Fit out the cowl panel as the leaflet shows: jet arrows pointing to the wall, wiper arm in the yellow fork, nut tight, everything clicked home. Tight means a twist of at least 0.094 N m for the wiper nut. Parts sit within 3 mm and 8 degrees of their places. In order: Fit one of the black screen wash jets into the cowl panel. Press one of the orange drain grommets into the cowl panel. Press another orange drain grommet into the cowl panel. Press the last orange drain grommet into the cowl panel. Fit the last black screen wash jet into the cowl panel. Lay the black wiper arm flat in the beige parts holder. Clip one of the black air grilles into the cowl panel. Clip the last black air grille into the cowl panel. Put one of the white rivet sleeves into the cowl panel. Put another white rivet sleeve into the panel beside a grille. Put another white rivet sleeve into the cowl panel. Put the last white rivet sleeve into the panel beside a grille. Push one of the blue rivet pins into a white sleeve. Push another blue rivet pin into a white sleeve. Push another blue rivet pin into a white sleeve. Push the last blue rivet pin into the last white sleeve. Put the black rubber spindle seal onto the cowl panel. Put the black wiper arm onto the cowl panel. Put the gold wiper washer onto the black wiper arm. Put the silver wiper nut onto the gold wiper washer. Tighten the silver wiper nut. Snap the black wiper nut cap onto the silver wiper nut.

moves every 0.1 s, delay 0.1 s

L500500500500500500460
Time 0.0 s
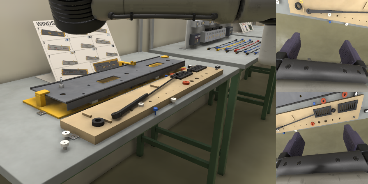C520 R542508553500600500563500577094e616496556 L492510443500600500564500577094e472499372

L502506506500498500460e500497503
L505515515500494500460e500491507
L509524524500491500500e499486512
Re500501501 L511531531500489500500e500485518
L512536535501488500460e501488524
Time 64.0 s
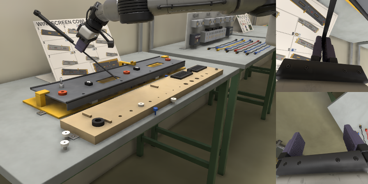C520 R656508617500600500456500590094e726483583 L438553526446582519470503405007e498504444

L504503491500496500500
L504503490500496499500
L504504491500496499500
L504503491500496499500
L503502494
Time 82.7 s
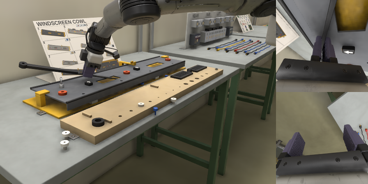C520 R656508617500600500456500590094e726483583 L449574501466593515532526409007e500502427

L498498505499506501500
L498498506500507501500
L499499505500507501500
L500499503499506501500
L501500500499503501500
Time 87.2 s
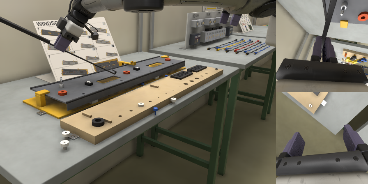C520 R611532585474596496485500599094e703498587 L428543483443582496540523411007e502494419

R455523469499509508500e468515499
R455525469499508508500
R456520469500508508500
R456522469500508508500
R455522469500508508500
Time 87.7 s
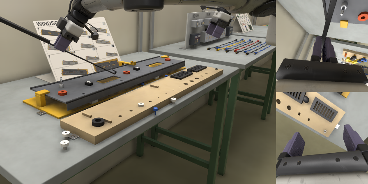C520 R587544568460592500500500600094e685507585 L428543483443582496540523411007e502495419

R456522469500508508500 L500499500
R456523469501509508500
R456523470501509508500e460519483
R455522470501508507500
R456522470502508507500
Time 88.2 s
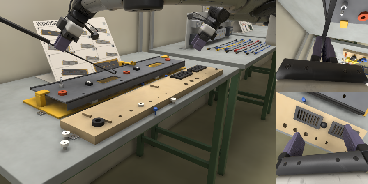C520 R564555552449586507515501599094e664518577 L428543483443582496540523411007e502495419

R456522470502509508500
R456523470502509508500
R457522471503508508500
R460522473503508507500e465517466
R468520479503507506500e473513471
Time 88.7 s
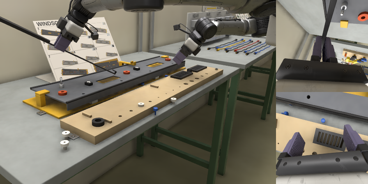C520 R544566538441578517528500596094e648528564 L428543483443582496540523411007e502495419

R478517486502506505500e482512477
R489510494501504503500
hold
hold
hold
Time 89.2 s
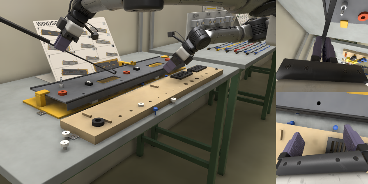C520 R536572532438575523535500594094e639532554 L428543483443582496540523411007e502495419

L499499503496500500500
L499500507492499500500
L500500510491499500500
L500500510491499500500
L500500508490499500500
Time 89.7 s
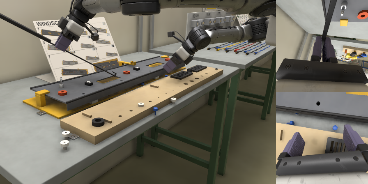C520 R536572533438575523535500594094e639532555 L428544486444582486541513410007e500498426

L500500509490498500500
L500500510491498500500
L501500509491499500500
L501500508491499500500
L502502508492498500500
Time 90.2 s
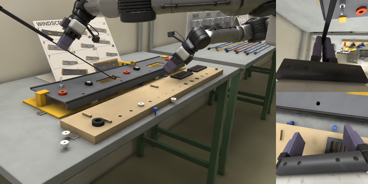C520 R536572532438575523535500594094e639532555 L429544490445579472543498410007e499502434

L506509508495499499500
L510516507499500497500
L510520504502500494500
L509522503504500492500e500499500
L508522504504500492500e500499501
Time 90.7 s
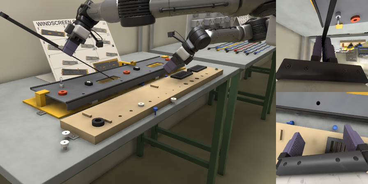C520 R536572532438575523535500594094e639532555 L432551494451582469544492411007e498506439

L507522504504500492500e500504503
L509523504504500491500
L510523504504500492500
L512518505503500493500
L513514506502500495500
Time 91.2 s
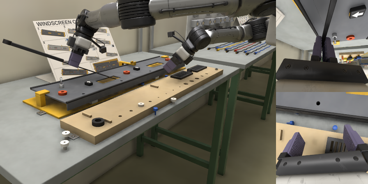C520 R536572532438575523535500594094e639532555 L438564496467591476543492410007e499508441

L514511507502500496500
L515512507502500496500
L515511507502500495500
L514511506502500496500
L509507504501500498500
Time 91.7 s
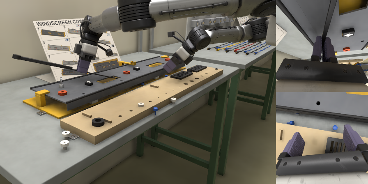C520 R536572532438575523535500594094e639532555 L445570499475595480542492410007e499509441

hold
hold
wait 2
L500499501500501501500
L501500501500502501500
L501500501499503500500
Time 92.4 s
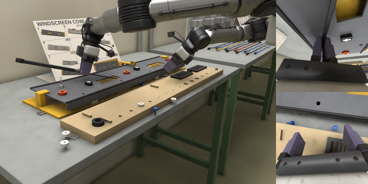C520 R536572532438575523535500594094e639532555 L447572500476595481541492409007e499510441

L501500500
L502500501500502501500
L502500501500502501500
hold
hold
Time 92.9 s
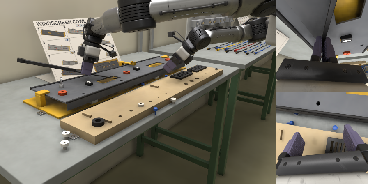C520 R536572532438575523535500594094e639532555 L448572500476595482538492408007e499509440

hold
hold
L497498502497500500500
L494497504493500500500
L493496506492499499500
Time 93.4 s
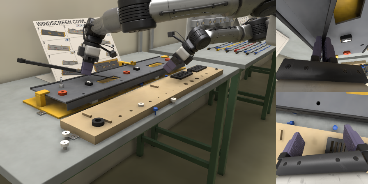C520 R536572532438575523535500594094e639532555 L447572501477595479537489408007e499511443

L494496504491498499500
L496496499491497499500
L498496495491496499500
L497497496490497499500
L496497500490499498500
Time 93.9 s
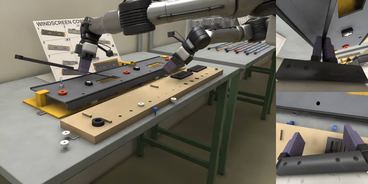C520 R536572532438575523535500594094e639532555 L445570501481591463541473413007e499513452

L496497502490499498500
L496497502490499499500
hold
L499499501498500500500
hold
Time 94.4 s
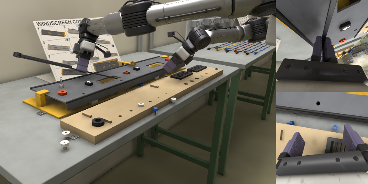C520 R536572533438575523535500594094e639532555 L444570501485586451541460418007e500515461

hold
L502500500500502500500
L503501500500503500500
L503501500
hold
